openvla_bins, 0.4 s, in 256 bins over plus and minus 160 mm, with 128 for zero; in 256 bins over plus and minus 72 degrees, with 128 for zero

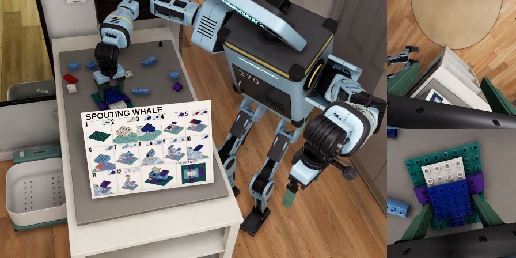R -328 -140 1771, -5 66 75, -85 36 -38, 72. L 274 152 1120, -6 67 74, -70 50 -51, 110. Base. Camera 1296, 6 -67 -74

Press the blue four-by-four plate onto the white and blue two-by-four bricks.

129 123 122 128 128 128 168 128 128 128 128 128 128 255 128 128 128
